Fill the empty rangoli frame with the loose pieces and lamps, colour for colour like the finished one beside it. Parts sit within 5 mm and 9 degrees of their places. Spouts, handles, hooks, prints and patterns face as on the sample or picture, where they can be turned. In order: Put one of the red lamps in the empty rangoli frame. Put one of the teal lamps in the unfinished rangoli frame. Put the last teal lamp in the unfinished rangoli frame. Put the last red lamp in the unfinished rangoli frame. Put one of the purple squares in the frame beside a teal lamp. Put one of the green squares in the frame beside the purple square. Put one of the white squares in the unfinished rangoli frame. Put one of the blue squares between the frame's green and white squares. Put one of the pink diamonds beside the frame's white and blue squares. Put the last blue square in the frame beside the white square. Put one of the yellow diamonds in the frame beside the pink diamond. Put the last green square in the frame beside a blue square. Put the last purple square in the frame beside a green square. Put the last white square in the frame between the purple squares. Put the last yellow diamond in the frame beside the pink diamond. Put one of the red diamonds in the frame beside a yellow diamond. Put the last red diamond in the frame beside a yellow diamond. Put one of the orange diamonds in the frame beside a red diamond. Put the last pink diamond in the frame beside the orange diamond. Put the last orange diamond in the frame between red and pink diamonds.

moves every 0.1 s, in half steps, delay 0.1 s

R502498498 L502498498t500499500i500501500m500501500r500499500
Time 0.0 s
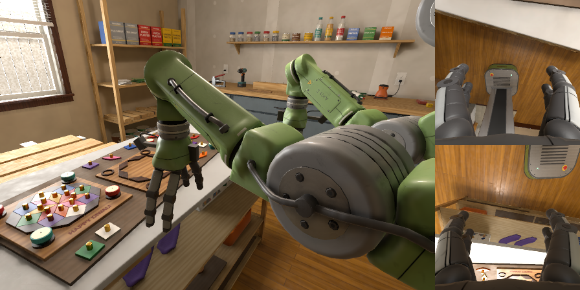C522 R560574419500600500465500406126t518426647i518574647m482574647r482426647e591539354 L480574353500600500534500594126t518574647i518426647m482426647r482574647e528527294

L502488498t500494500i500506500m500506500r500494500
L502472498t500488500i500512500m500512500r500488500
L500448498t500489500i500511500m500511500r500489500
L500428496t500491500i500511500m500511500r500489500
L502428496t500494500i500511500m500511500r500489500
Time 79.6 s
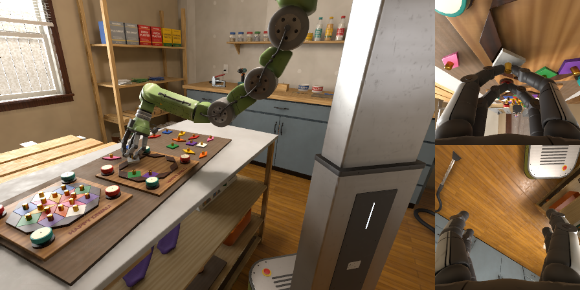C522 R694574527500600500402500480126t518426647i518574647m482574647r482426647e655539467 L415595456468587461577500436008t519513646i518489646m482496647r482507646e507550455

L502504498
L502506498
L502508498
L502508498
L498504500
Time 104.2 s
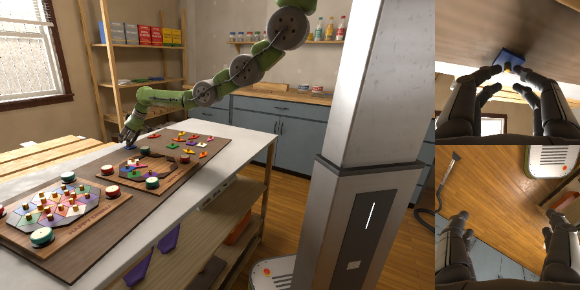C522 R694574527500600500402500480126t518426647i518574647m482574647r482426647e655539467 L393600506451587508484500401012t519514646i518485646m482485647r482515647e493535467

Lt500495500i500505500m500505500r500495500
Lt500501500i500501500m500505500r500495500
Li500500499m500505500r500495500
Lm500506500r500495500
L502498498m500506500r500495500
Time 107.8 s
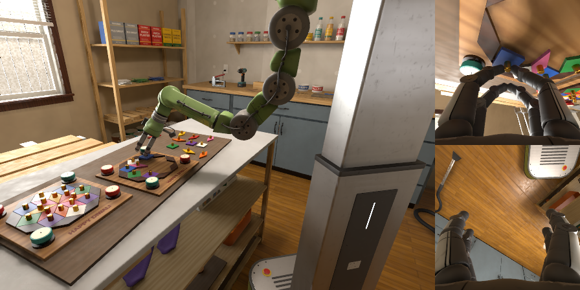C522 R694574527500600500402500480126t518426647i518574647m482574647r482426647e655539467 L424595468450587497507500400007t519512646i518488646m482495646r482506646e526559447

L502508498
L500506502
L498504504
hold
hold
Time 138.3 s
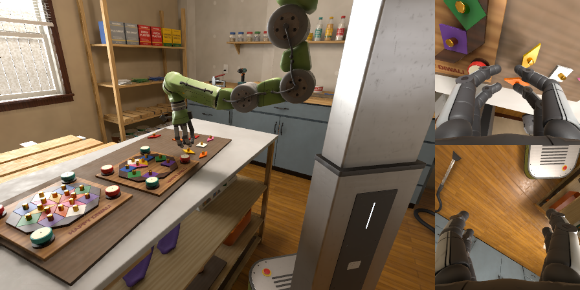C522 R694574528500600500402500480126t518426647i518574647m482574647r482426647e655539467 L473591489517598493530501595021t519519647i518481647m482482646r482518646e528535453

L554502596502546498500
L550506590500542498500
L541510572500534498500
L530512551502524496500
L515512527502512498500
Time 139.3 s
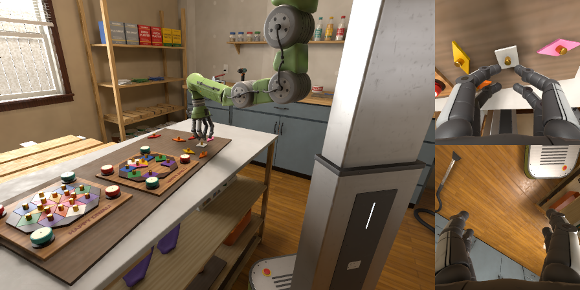C522 R694574527500600500402500480126t518426647i518574647m482574647r482426647e655539467 L486595511516598487563500578021t519519647i518481647m482482646r482518646e529535464

L502502498
L500508498
L500514498
L500520498
L502524498
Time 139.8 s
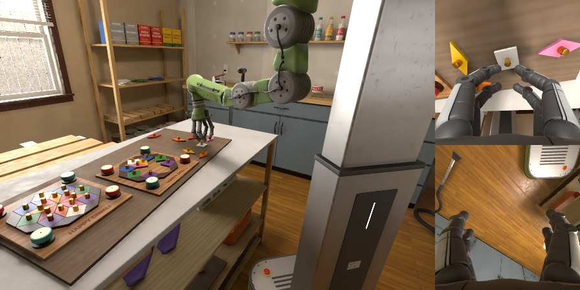C522 R694574528500600500402500480126t518426647i518574647m482574647r482426647e655539467 L486597511516598487562500578021t519519647i518481647m482482646r482518646e529536464

L502522498
L500514498
hold
hold
L502500498
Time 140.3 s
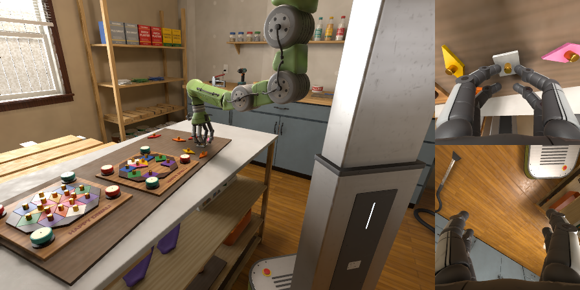C522 R694574527500600500402500480126t518426647i518574647m482574647r482426647e655539467 L486601511516598487562500578021t519519647i518481647m482482646r482518646e529538464

hold
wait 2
Lt500495500i500505500m500504500r500496500
hold
Lt500495500i500505500m500504500r500496500
Lt500495500i500505500m500505500r500496500
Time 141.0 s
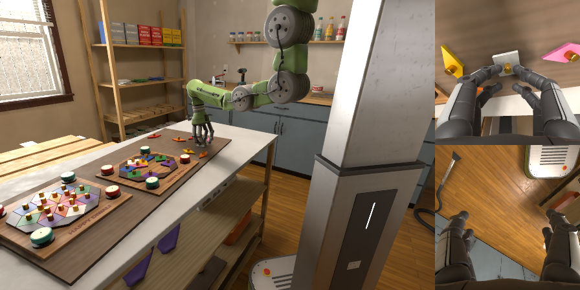C522 R694574527500600500402500480126t518426647i518574647m482574647r482426647e655539467 L486601511516598487562500578012t519514647i518486647m482485646r482515646e529538464

Lt500495500i500505500r500496500
Lt500500499i500501499m500505500r500496500
Lt500501499i500500499m500505500r500496500
Lm500505500r500496500
Lm500505500r500496500
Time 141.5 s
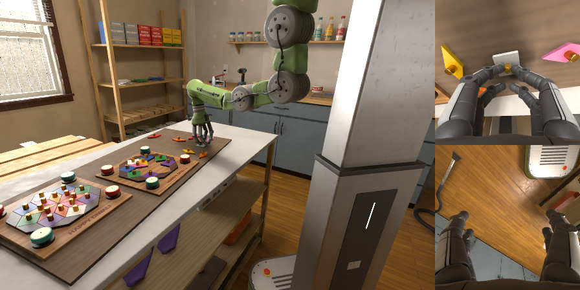C522 R694574527500600500402500480126t518426647i518574647m482574647r482426647e655539467 L486602511516598487562500578011t519514647i518486647m482492647r482509646e529538464

Lm500504500r500495500
Li500501500m500501500r500499500
Lt500496499i500506498m500505497r500495498
Lt500492497i500511495m500510494r500490494
Lt500491496i500514494m500513493r500488493
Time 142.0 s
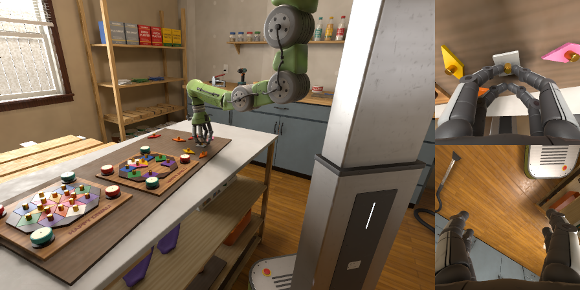C522 R694574527500600500402500480126t518426647i518574647m482574647r482426647e655539467 L486601511516598487562500578009t519513646i518488646m482495646r482507646e529538464

L500492500i500512495r500488494
L500484498
L500470496t500492497
L498454490500498500500
L491450472500492500500
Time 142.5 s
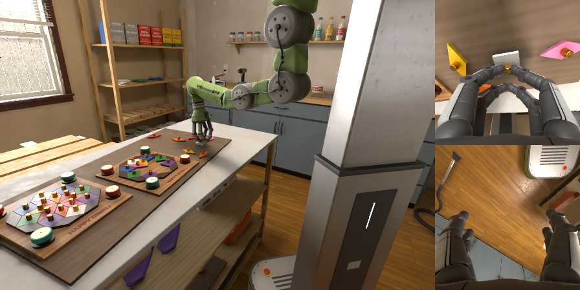C522 R694574528500600500402500480126t518426647i518574647m482574647r482426647e655539467 L486595511516598487562500578008t519512646i518488646m482495646r482506645e529535463

L480458451500484500500
L469472425500478498500
L460486404500470498500
L453496392498464500500
L451500388498464500500
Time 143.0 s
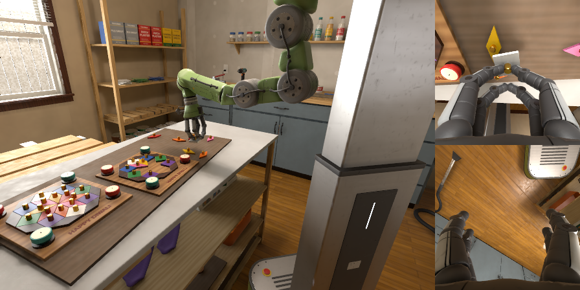C522 R694574527500600500402500480126t518426647i518574647m482574647r482426647e655539467 L477589490519598492542499591008t519512646i518488646m482495646r482506645e530533454

L451500388498464500500
L451500388498464500500
L449500388498464500500
L449500388498464500500
L453502392498466500500
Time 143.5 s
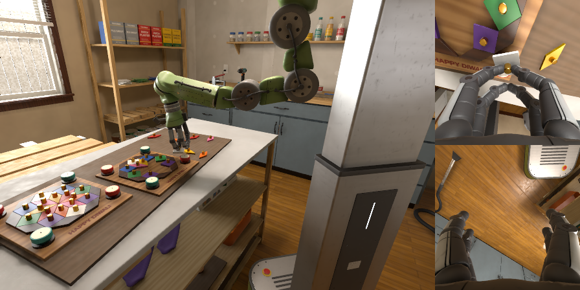C522 R694574527500600500402500480126t518426647i518574647m482574647r482426647e655539467 L463589461521598498509500600008t519512646i518488646m482495646r482506645e525532445

L458506404498468502500
L467516425498476502500
L478526451500484502500
L489526474500492502500
L496520490
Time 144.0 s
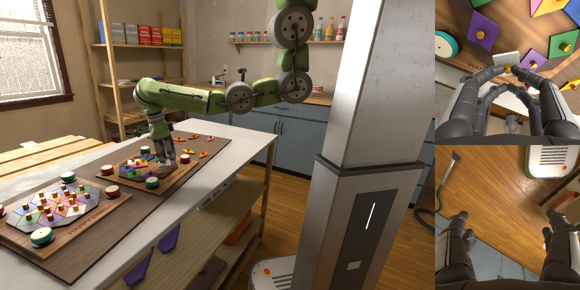C522 R694574527500600500402500480126t518426647i518574647m482574647r482426647e655539467 L455594444521598503490499599008t519512646i518488646m482495646r482506645e519535440

L500512498498500500500
hold
hold
hold
L502500500500496502500
L502504500500494500500
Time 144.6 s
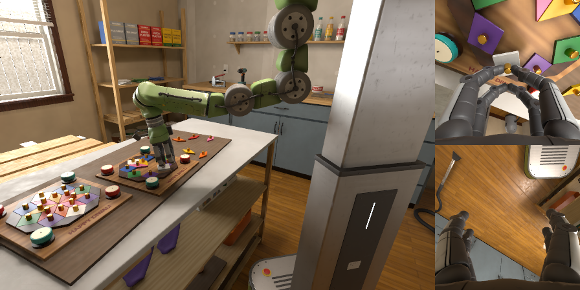C522 R694574527500600500402500480126t518426647i518574647m482574647r482426647e655539467 L455596444521598502489500599008t519512646i518488646m482495646r482506645e519536440

L502506500500494500500
L500506500
L502510498
L502510498
L504506498
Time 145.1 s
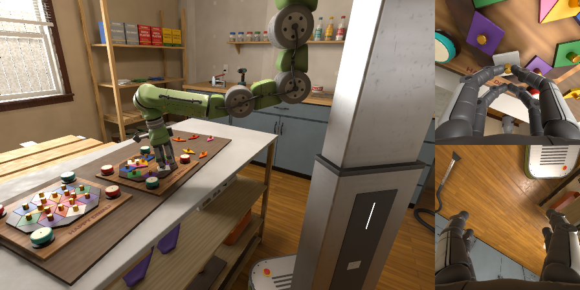C522 R694574527500600500402500480126t518426647i518574647m482574647r482426647e655539467 L455598444521598503486500599008t519512646i518488646m482495646r482506645e519537440

L506502498
hold
hold
L502500498
hold
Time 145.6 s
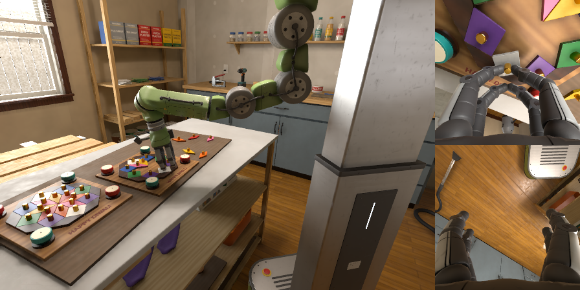C522 R694574527500600500402500480126t518426647i518574647m482574647r482426647e655539467 L456599444520598503486500599008t519512646i518488646m482495646r482506645e520538440

hold
L502498498
Lt500496498i500506498m500506497r500494497
Lt500499500i500501500m500501500r500499500
Lt500501500i500499500m500499500r500501500
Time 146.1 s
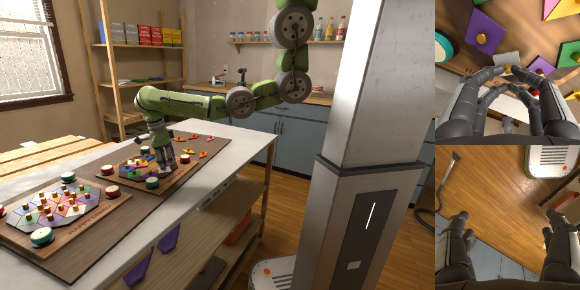C522 R694574527500600500402500480126t518426647i518574647m482574647r482426647e655539467 L456599444520598503486500599008t519512646i518488646m482495646r482507646e520538440

Lt500502500i500498500m500498500r500501500
Lt500502500i500498500m500498500r500502500
Lt500502500i500497500m500497500r500503500
Lt500505500i500496500m500490500r500508500
Lt500503500i500497500m500490500r500508500
hold
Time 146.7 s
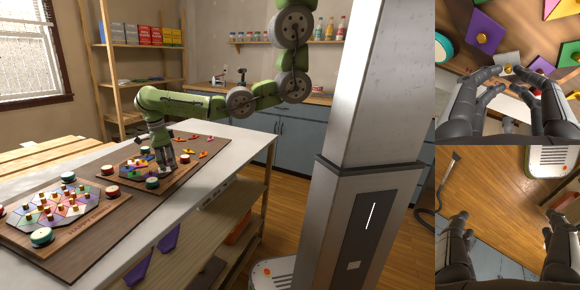C522 R694574527500600500402500480126t518426647i518574647m482574647r482426647e655539467 L456599443521598503486500599020t519518646i518483646m482485646r482515646e520538440

Lr500504500
L500496500
L500490500i500499500
L502480500r500501500
L504470502500502500500
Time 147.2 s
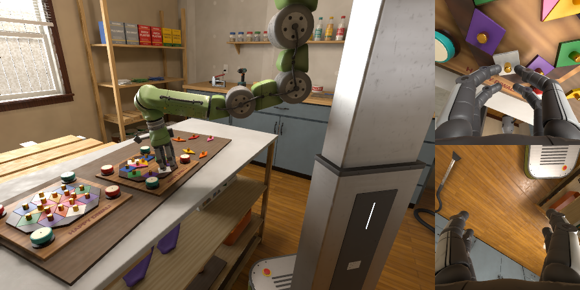C522 R694574527500600500402500480126t518426647i518574647m482574647r482426647e655539467 L456597444520598503486500599020t519518646i518482646m482482646r482518646e520537440

L509468516500506500500
L516472535500512500500
L523480563500522500500
L532490589500530500500
L537498604500536500500
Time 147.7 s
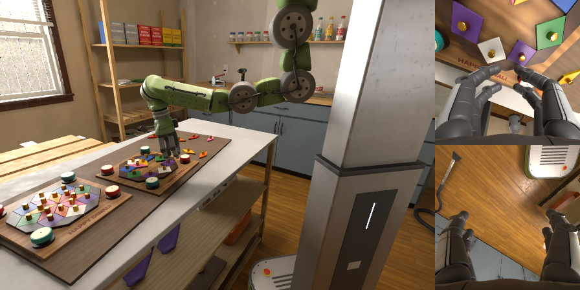C522 R694574527500600500402500480126t518426647i518574647m482574647r482426647e655539467 L460591456520598499501501600021t519518646i518481646m482482646r482519646e524534444

L539500612502538500500
L539502612502538500500
L539504610502536500500
L532508593502532498500
L525512571502524498500
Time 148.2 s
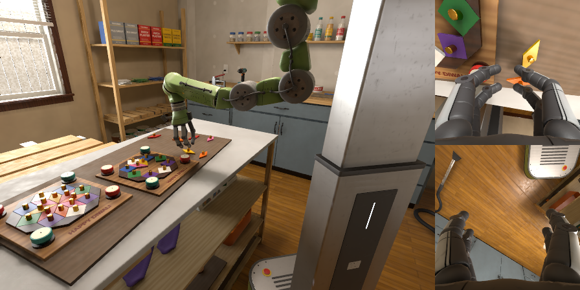C522 R694574528500600500402500480126t518426647i518574647m482574647r482426647e655539467 L470592485519598492535501594021t519518646i518481646m482482646r482519646e526534453

L516514545502514500500
L507510520502508500500
L502506504
hold
hold
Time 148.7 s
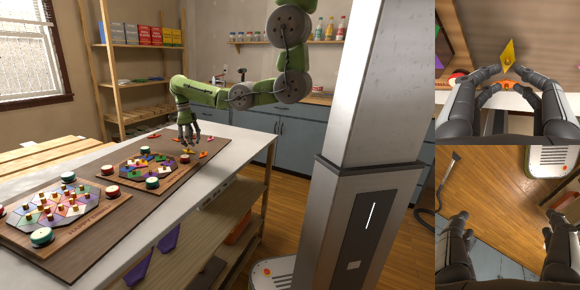C522 R694574527500600500402500480126t518426647i518574647m482574647r482426647e655539467 L472595492519598491542500591021t519518646i518481646m482482646r482519646e526535456

hold
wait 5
L500506500
L500514500
L500522498
L500524498
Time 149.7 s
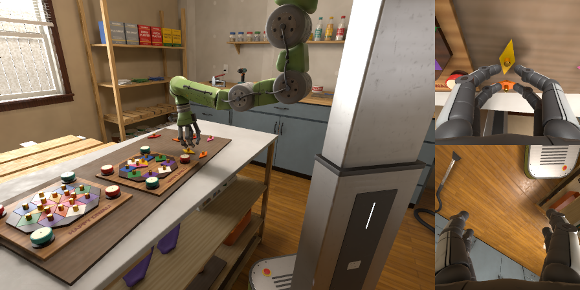C522 R694574527500600500402500480126t518426647i518574647m482574647r482426647e655539467 L472597492519598492542500591021t519518646i518481646m482482646r482519646e525537456

L500520498
L500514498
hold
L502502498500500500500
hold
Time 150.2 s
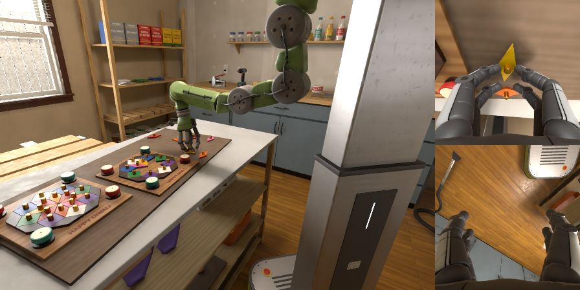C522 R694574527500600500402500480126t518426647i518574647m482574647r482426647e655539467 L472601492519598491542500591021t519518646i518481646m482482646r482519646e525538456

hold
Lt500498500i500502500m500501500r500499500
Lt500495500i500504500m500504500r500497500
Li500504500
Lt500495500i500504500m500504500r500497500
Lt500495500i500504500m500504500r500497500
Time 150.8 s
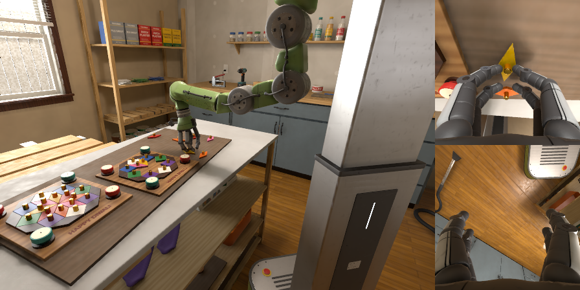C522 R694574527500600500402500480126t518426647i518574647m482574647r482426647e655539467 L472601492519598491542500591012t519513646i518485646m482486646r482516646e525539456

Lt500495500i500504500m500504500r500497500
Lt500501500i500499500m500504501r500497501
Lm500504501r500497501
Lm500505500r500496500
Lm500506500r500495500
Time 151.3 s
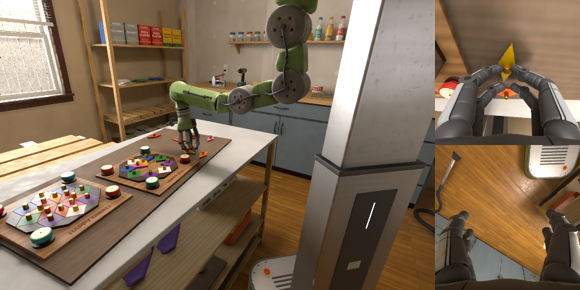C522 R694574527500600500402500480126t518426647i518574647m482574647r482426647e655539467 L472601492519598491542500591012t519513647i518485647m482491647r482512647e525539456

Lr500495500
Lr500495500
Lt500498500i500502500m500503499r500498499
Lt500494498i500508497m500508496r500493496
Lt500495500i500505500m500502499r500496499
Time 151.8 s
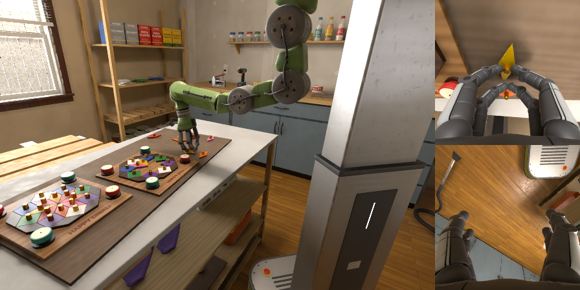C522 R694574527500600500402500480126t518426647i518574647m482574647r482426647e655539467 L472601492519598491542500591009t519511647i518486646m482495647r482508646e525539456

Lt500498499i500503499m500504498r500496499
Lt500495498i500508497m500509496r500491497
Lt500492496i500513494m500515493r500486494
L500496498t500491496i500513494r500486493
L500488498t500491496i500513495m500515493r500486493
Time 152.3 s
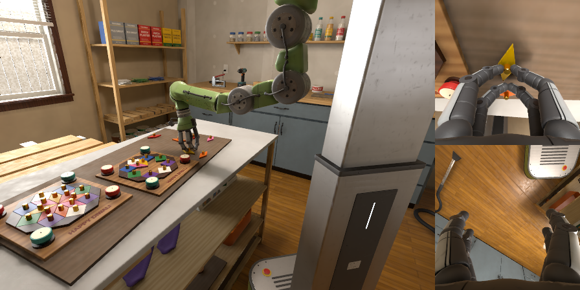C522 R694574527500600500402500480126t518426647i518574647m482574647r482426647e655539467 L472601492519598491542500591008t519511646i518487646m482496647r482507647e525538456

L500478498
L500464494500496500500
L496450490500492500500
L483452477500482500500
L470464463500470500500
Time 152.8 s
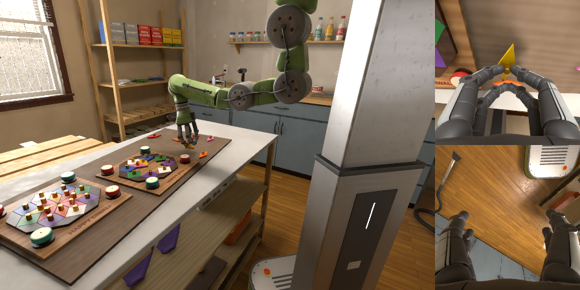C522 R694574528500600500402500480126t518426647i518574647m482574647r482426647e655539467 L470592490519598493535500594007t519511646i518487646m482496647r482507647e525534455

L456480450500458500500
L445492440500448500500
L441498435500444498500
L441500433500444500500
L441500433498444500500
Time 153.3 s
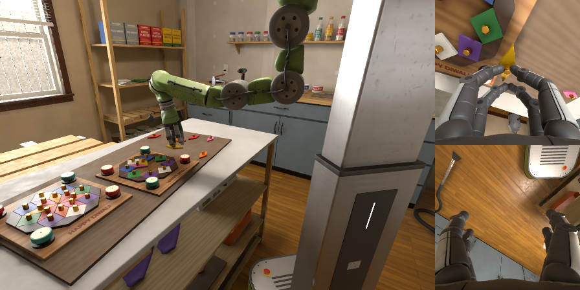C522 R694574527500600500402500480126t518426647i518574647m482574647r482426647e655539467 L456589475521598503489500599007t519511646i518487646m482496647r482507647e516534450

L439498433498442502500
L439496433500444502500
L439498433500444502500
L439498433500444502500
L441498435500446502500
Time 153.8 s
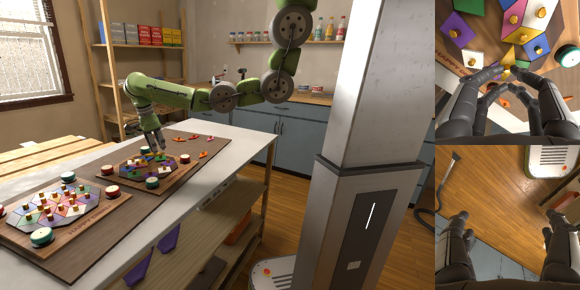C522 R694574527500600500402500480126t518426647i518574647m482574647r482426647e655539467 L437589455516598514436500577007t519511646i518487646m482496647r482507647e505534443

L449502444500454502500
L462510458498466502500
L477520473498478502500
L489526486500488502500
L500522494
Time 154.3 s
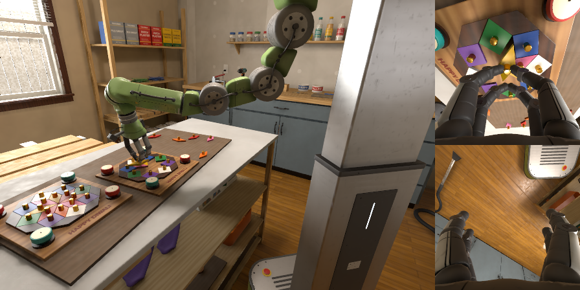C522 R694574527500600500402500480126t518426647i518574647m482574647r482426647e655539467 L429594447513598517420500560007t519511646i518487646m482496647r482507647e498535438

L502514498
L502508500
hold
hold
hold
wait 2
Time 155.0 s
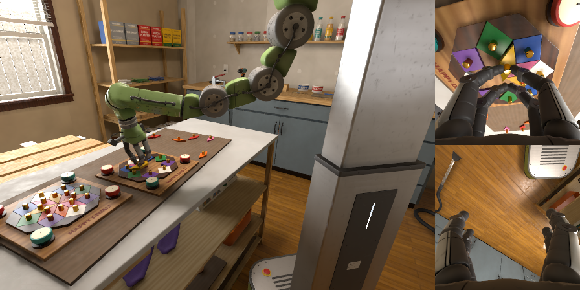C522 R694574527500600500402500480126t518426647i518574647m482574647r482426647e655539467 L429596447512598517420500560007t519511646i518487646m482496647r482507647e498536438

L504496500
hold
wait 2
L502500500500494500500
L502502500500490500500
L502506500500492500500
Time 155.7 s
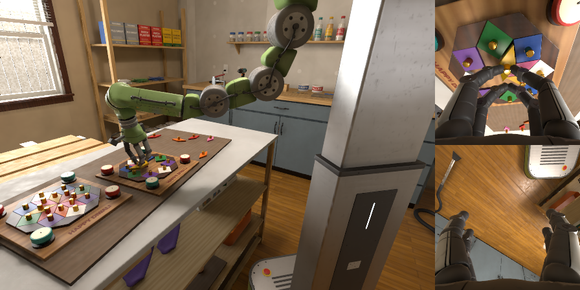C522 R694574527500600500402500480126t518426647i518574647m482574647r482426647e655539467 L429596448512598517418500557007t519511646i518487646m482496647r482507647e499537438

L502508498
L502508498
L502508498
L500506498
L498502498
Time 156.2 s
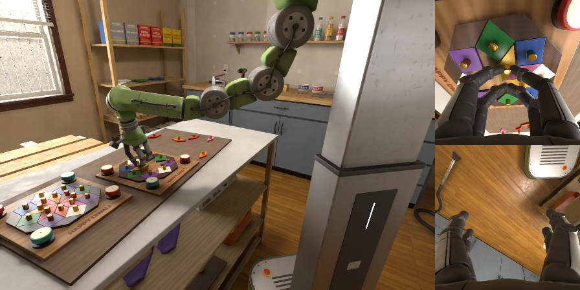C522 R694574527500600500402500480126t518426647i518574647m482574647r482426647e655539467 L429599447511598517417500555007t519511646i518487646m482496647r482507647e499538438

hold
hold
hold
Lt500495498i500506498m500508497r500493497
Lt500499500i500501500m500501500r500499500
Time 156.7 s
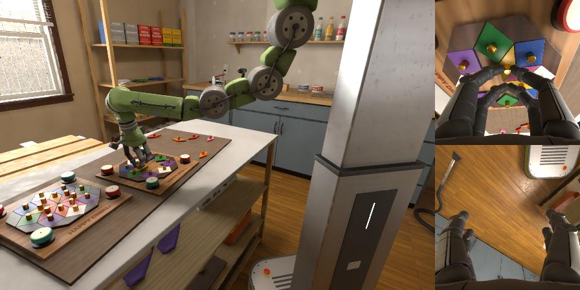C522 R694574527500600500402500480126t518426647i518574647m482574647r482426647e655539467 L428599447511598517417500555008t519511646i518487646m482496647r482507647e498538438

Lt500501500i500499500m500499500r500501500
Lt500502500i500499500m500499500r500501500
Lt500502499i500498499m500498499r500502499
Lt500503499i500497499m500497499r500502499
Lt500507500i500493500m500489500r500510500
Lt500505500i500495500m500488500r500509500
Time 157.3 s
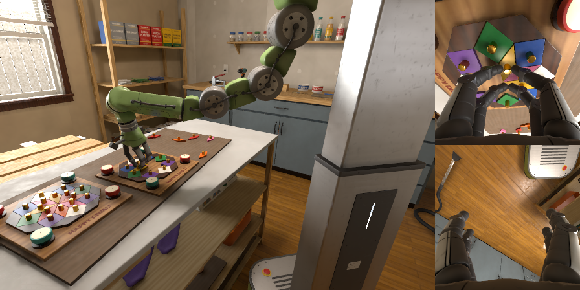C522 R694574527500600500402500480126t518426647i518574647m482574647r482426647e655539467 L428599447511598517417500555015t519515646i518483646m482492647r482510646e498538438

Li500498500m500491500
Li500502500
L502496500
L502490500
L502480500
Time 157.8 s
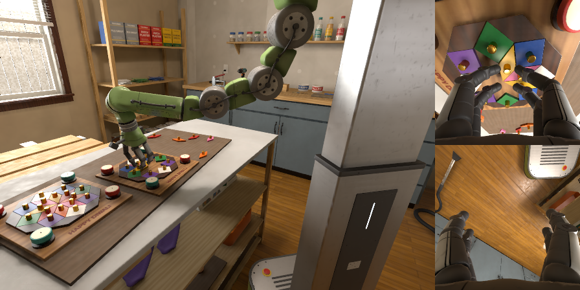C522 R694574527500600500402500480126t518426647i518574647m482574647r482426647e655539467 L428599447511598517417500555021t519519646i518481646m482482647r482518646e498537438

L504470502
L511466516
L520472535498498500500
L531480563
L542490588498498500500
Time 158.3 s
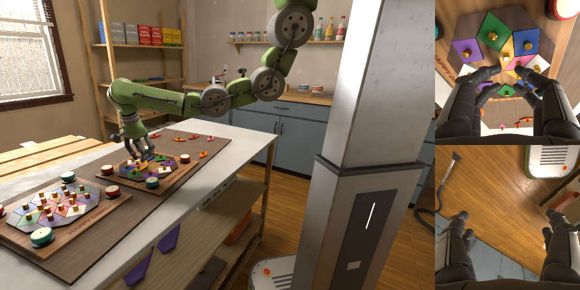C522 R694574527500600500402500480126t518426647i518574647m482574647r482426647e655539467 L431592453511598517416500555021t519519646i518482646m482482647r482518646e502537441

L549496604498498502500
L551498614498498502500
L553500616498498500500
L553500614498498500500
L553500614498496502500
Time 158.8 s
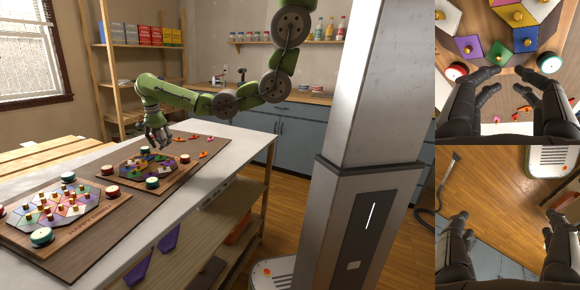C522 R694574528500600500402500480126t518426647i518574647m482574647r482426647e655539467 L444591482509599514415500553021t519519646i518482646m482482647r482518646e512542452

L553498614498496502500
L553498614
L553498616498498500500
L553498616498498502500
L553498614498498502500
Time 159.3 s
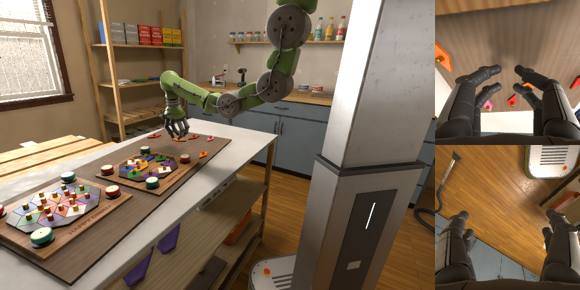C522 R694574527500600500402500480126t518426647i518574647m482574647r482426647e655539467 L458592513507599511414501551021t519519646i518482646m482482647r482518646e516543465

L553500610500496502500
L551502608500496502500
L542508592
L531512571500498500500
L520514543
